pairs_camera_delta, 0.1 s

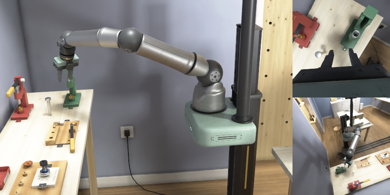R -401 -98 1922, -21 75 62, 78 -26 57, 44. Base. Camera 794, -4 -92 -38

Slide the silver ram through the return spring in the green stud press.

position x=-25 y=+33 z=-29 rotation rx=+1.2 ry=-2.7 rz=-0.1 grip=+2 | base forward=+0 left=+0 turn_left=+0.0
